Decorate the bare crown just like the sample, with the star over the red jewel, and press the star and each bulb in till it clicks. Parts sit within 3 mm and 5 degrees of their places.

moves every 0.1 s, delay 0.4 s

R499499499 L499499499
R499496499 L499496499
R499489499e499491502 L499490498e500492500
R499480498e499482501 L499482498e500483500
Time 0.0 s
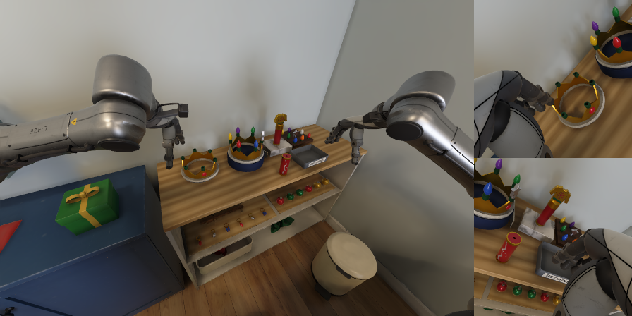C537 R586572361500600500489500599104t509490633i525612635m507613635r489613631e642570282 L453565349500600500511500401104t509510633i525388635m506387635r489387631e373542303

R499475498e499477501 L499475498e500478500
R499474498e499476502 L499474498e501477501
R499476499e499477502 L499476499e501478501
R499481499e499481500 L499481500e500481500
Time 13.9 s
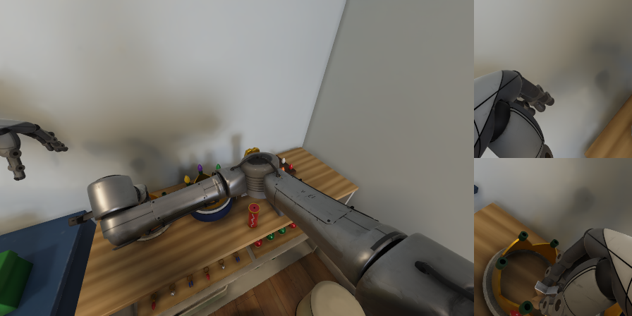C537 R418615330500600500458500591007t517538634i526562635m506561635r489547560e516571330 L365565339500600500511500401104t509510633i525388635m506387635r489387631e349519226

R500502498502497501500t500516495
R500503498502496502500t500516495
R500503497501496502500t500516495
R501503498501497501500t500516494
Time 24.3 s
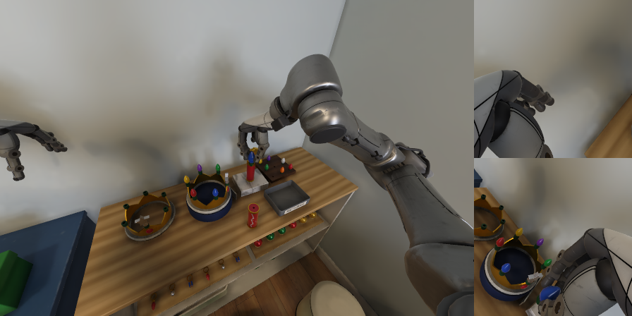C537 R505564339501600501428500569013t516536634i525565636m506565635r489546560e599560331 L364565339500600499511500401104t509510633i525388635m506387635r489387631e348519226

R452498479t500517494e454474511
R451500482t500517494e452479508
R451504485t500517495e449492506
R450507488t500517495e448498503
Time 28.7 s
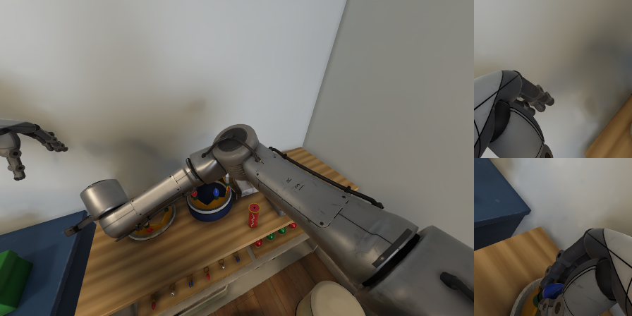C537 R397625331501600503427498569010t516537633i526563635m507564635r489546560e502549325 L365565339500600499511499401104t509510633i525388635m506387635r489387631e349519226

R501500499t497514495
R501501499t497514495
R502502499t497514495
R502503499t497514495
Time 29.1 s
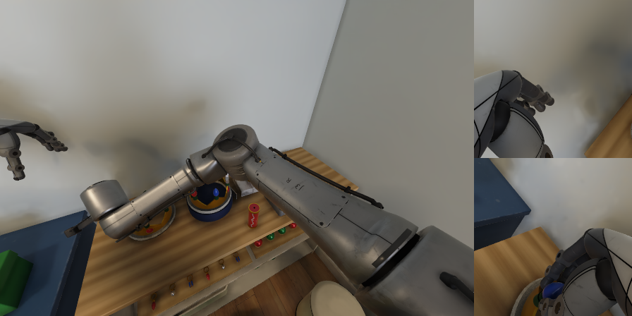C537 R397625331500600503427498569010t517538633i526564635m507564635r489546560e502550325 L365565339500600500511500401104t509510633i525388635m506387635r489387631e349519226

Rt497514496m500493498
Rt497512496i498493498
Rt497512496
Rt497513496
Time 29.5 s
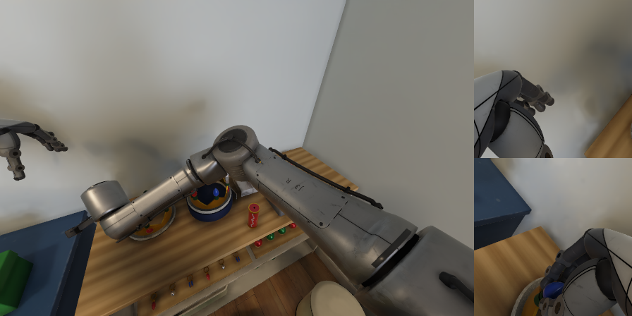C537 R397626331500600503427498569008t517539633i526563635m507563635r489546560e502551325 L365565339500600500511500401104t509510633i525388635m506387635r489387631e349519226

R501501499t497512496
Rt498506498i499497499m500497499
Rt500500499i500501500m500501500
Rt500499500
Ri500501500m500501500
Rt500499500i500501500m500501500
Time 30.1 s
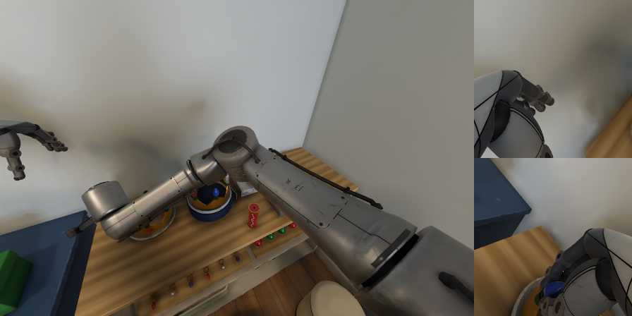C537 R397626331500600503427498569008t517539633i526562635m507563635r489546560e502551325 L365565339500600500511500401104t509510633i525388635m506387635r489387631e349519226

Rt500499500i500502500m500502500
Rt499495500i500506500m500506500r500499501
Rt499493501i500508500m500508500r500498505
Rr500497507
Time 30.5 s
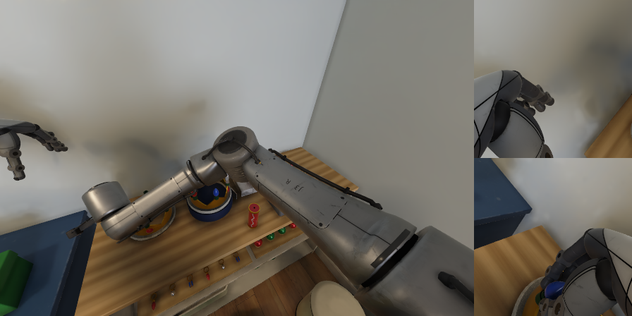C537 R397627331500600503427498569011t516537633i526564635m507564635r489546560e502551325 L365565339500600500511500401104t509510633i525388635m506387635r489387631e349519226

Rt499496501r500498507
Rr500499506
Rr500500504
R501495499
R501490500
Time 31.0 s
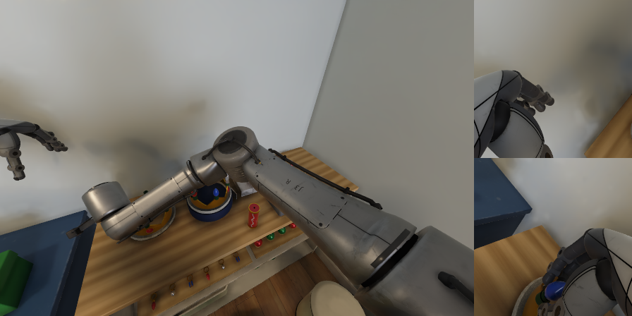C537 R397627331500600503427498569026t515530634i526572635m507572635r489543566e502551325 L365565339500600500511500401104t509510633i525388635m506387635r489387631e349519226

R501487500r500500501
R502487499
R502490499
hold
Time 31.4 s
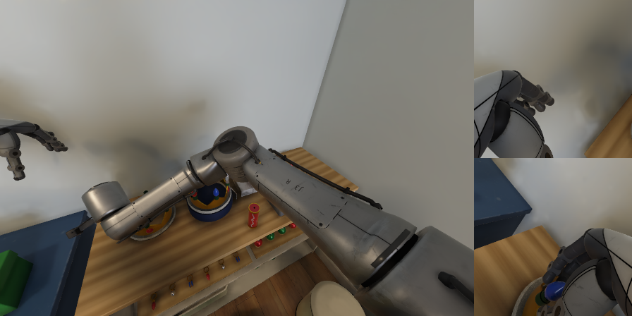C537 R397626331500600503427498569028t515529634i526572635m507573635r489543571e502550325 L365565339500600500511500401104t509510633i525388635m506387635r489387631e349519226

hold
Rt500501500
Rt501504500i500496500m500496500
R501499499t501505500i500495500m500495500
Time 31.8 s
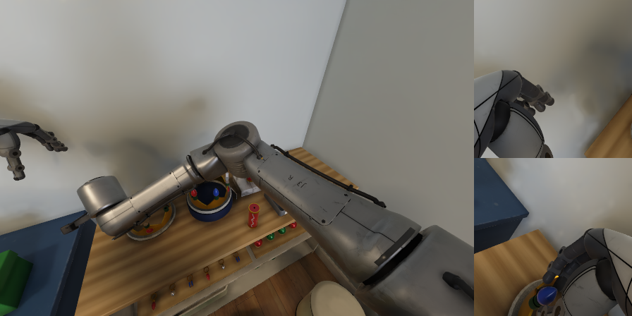C537 R397622331500600503427498569028t515529634i526572635m507573635r489543571e502548325 L365565339500600500511500401104t509510633i525388635m506387635r489387631e349519226

Rt501505500
Rt501504500i500495500m500495500
Rt501504500i500495500m500495500
Rt501504500i500495500m500495500
Rt500499500m500495500
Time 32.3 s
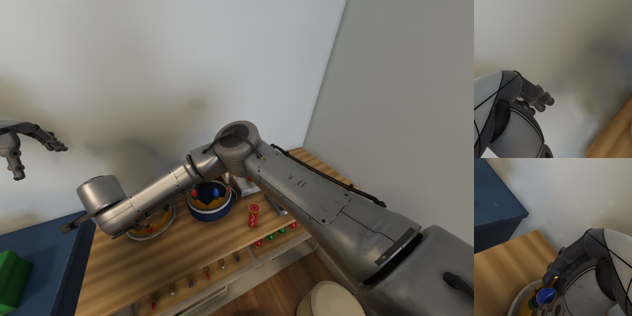C537 R397622331500600503427498569020t516533634i526569635m507569635r489543571e502548325 L365565339500600500511500401104t509510633i525388635m506387635r489387631e349519226

Rt501507498i499497499m500497499r500500499
Rt502519493i498492497m499493496r500500497
Rt503529488i497488495m499489493
Rt503528489i497487495r500500497
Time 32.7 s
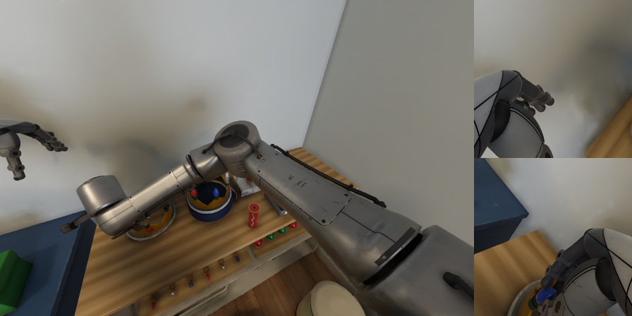C537 R397621331500600503427498569013t516535635i526564636m507564636r489543571e502548325 L365565339500600500511500401104t509510633i525388635m506387635r489387631e349519226

Rt503526489i497486494m499487493r500500497
Rt502526490r500500497
Rt502526490r500500497
Rt502525490m500487494r500501497
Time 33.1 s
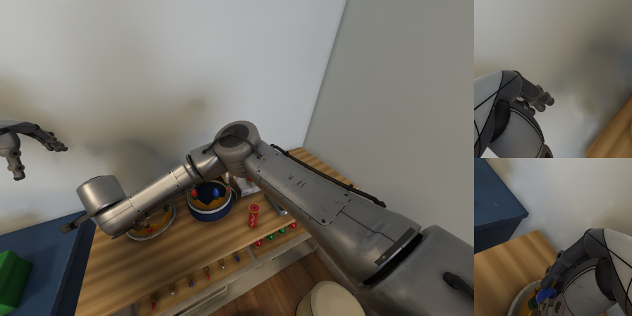C537 R397622331500600503427498569010t516538634i526564635m507564635r489543569e502548325 L365565339500600500511500401104t509510633i525388635m506387635r489387631e349519226

R501500499t502525489r500501497
R502501499t502525489r500501497
R502503498t502525490
R501504498t501525490r500501498
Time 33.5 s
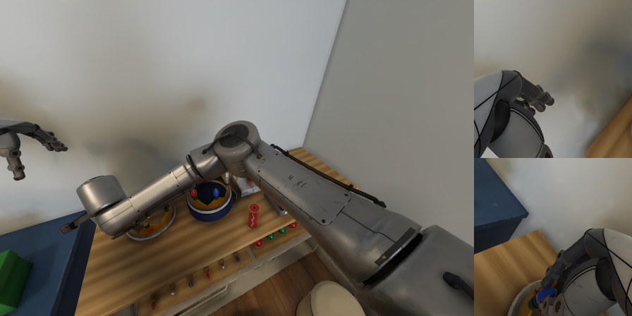C537 R397622331500600503427498569009t517539634i526564635m506563635r489543565e502548325 L365565339500600500511500401104t509510633i525388635m506387635r489387631e349519226

R501505498t501525490
R501506499t501525490r500502499e495503498
R501506499t501525490e496503498
R501500500500500500500t501526490
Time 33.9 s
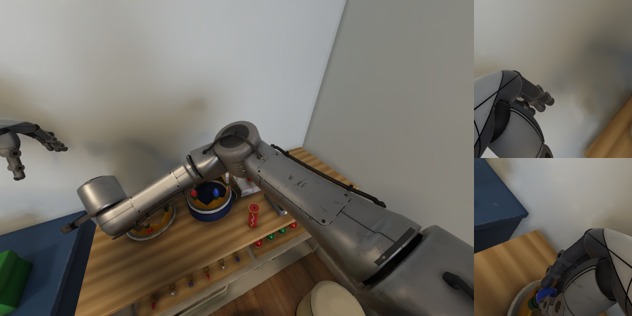C537 R397622331500600503427498569009t517539633i526564635m506564635r489544562e502548325 L365565339500600500511500401104t509510633i525388635m506387635r489387631e349519226

Rt501526490
R501500499t501526489
Rt501526489
R502500499t501526489
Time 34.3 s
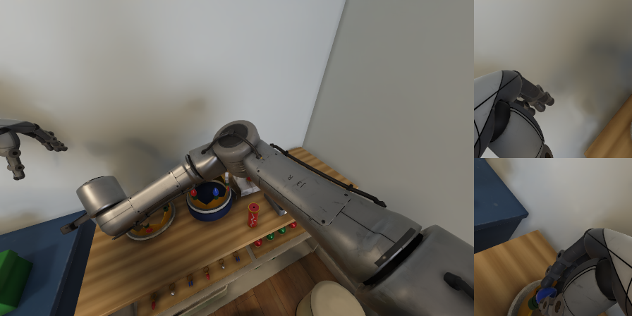C536 R397621331500600504427497569009t517538634i526564635m506563635r489546560e502547326 L365564339500600500511500401104t509510633i525388635m506387635r489387631e348519227

Rt501526489
R502500499499500500500t500523491i498487496m500489495
Rt500511497i499494498m500495498
Rt500499500i499500500m499500500
Ri499501500m500501500
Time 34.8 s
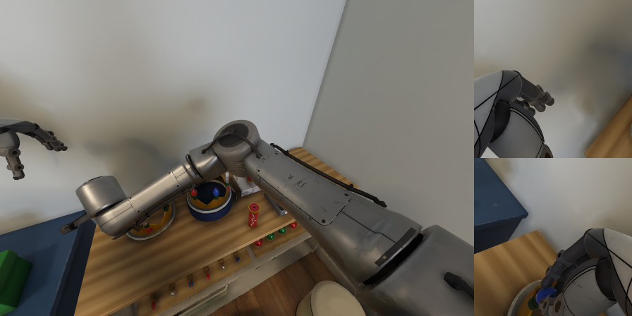C537 R397621331500600504427497569009t517538634i526564635m506563635r489547560e502547325 L365564339500600500511500401104t509510633i525388635m506387635r489387631e349519226

hold
Rt500500499i500501500m500501500
Rt500499500i500502500m500502500
Rt499494500i500506499m500507500r500499502
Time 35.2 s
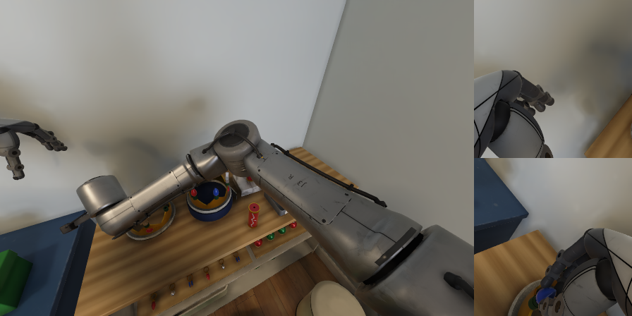C537 R397621331500600503427498569012t516537634i526565636m506564635r489547560e502547326 L365564339500600500511500401104t509510633i525388635m506387635r489387631e349519226

Rt498490500i500510499m501510500r500498505
Ri500508499m501507500r500497507
Rt499496500i500503500r500498507
Ri500499501r500499505
Rr500500504
hold
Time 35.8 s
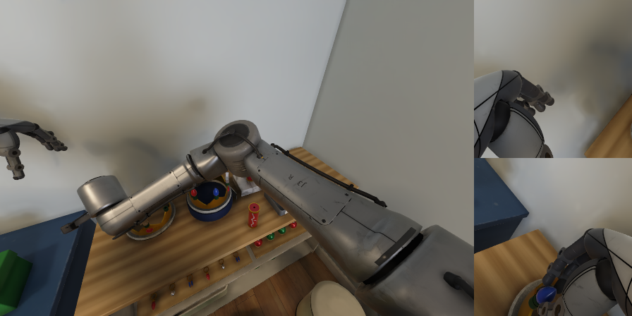C537 R398622331500600503427498569028t515529634i526574635m507573635r489545564e502547325 L365564339500600500511500401104t509510633i525388635m506387635r489387631e349519226

R501497499
R501491499
R501483499
R507478502
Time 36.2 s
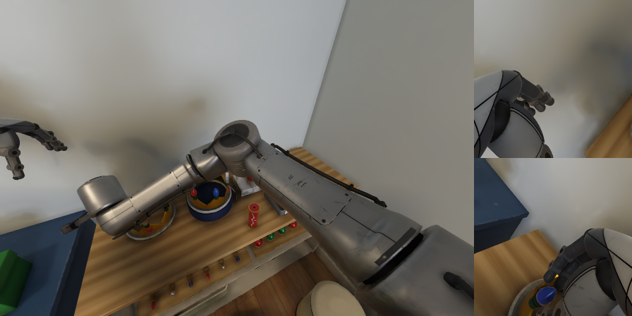C537 R397622331500600503427498569031t515527634i526574636m507574635r489543571e502547325 L365564339500600500511500401104t509510633i525388635m506387635r489387631e349519226

R515477506
R526476512
R537477517e534481517
R544478521499500499500e538480517
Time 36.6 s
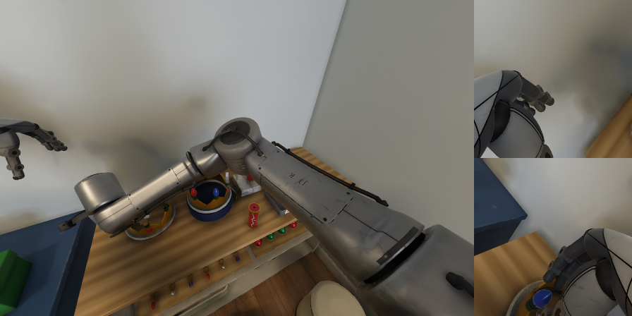C537 R398617331500600503427498569031t515527634i526574636m507574635r489543571e504544326 L365564339500600500511500401104t509510633i525388635m506387635r489387631e349519226

R546479522e542483516
R546481522e544486514
R547482522e545485511
R547483523e544485508
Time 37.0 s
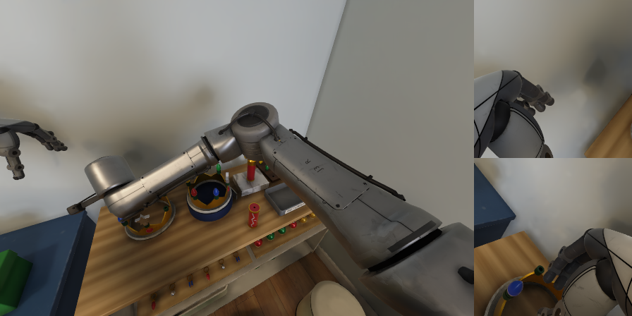C537 R410607337500600503427497569031t515527634i526574636m507574635r489543571e518536333 L365564339500600500511500401104t509510633i525388635m506387635r489387631e349519226

R548483523e546487506
R548485523e547490504
R548486523e546490501
R548486524e545489498
